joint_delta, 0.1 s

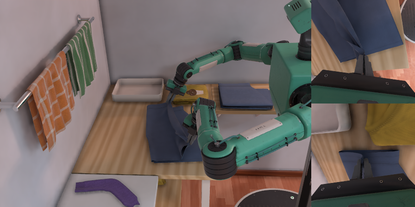R joints 53 63 -63 105 57 -65 127, 631 -372 835, 45 5 -89, -89 -8 -45, 6. L joints 84 34 -96 122 65 -75 -29, 505 60 886, 28 -16 -95, -82 47 -32, 3. Torso joints 598. Base. Camera 493 1264 1807, 11 -85 -51, -99 -10 -6

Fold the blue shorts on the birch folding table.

R494509489509487522513501 L484507488521458513513497 T503 B500500500
